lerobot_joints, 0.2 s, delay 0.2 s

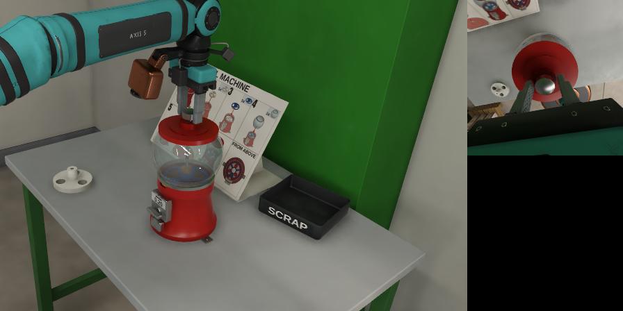R joints -24 -3 92 0 90 -168, 579 226 300, 0 0 -100, 21 -98 0, 46. Camera 101 -700 776, 48 73 -48, 86 -50 9
{"j1.pos": -23.6, "j2.pos": -2.9, "j3.pos": 92.5, "j4.pos": 0.0, "j5.pos": 90.4, "j6.pos": -168.3, "grip.pos": 42}

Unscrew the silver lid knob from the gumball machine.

{"j1.pos": -23.6, "j2.pos": -3.0, "j3.pos": 92.4, "j4.pos": 0.0, "j5.pos": 90.6, "j6.pos": -139.3, "grip.pos": 42}
